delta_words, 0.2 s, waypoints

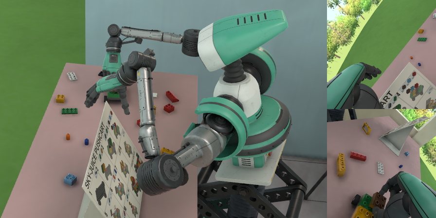R -102 1165 1845, 0 100 1, 5 1 -100, 15, tips 15 26 124, 16 67 125, 6 45 63, -10 42 56, -22 42 51. L -92 929 1350, 0 100 0, 93 0 -38, 96, tips 15 12 123, 21 -106 124, 4 -106 125, -12 -107 122, -28 -104 102. Base. Camera 1251, 5 57 82, 100 -8 0

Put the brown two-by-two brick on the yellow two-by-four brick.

R left 1 down 10 away 5 tipnear 1 cw 1 close 15t501512497i502487497m500499500r500500500l500500500 L right 0 B500500500
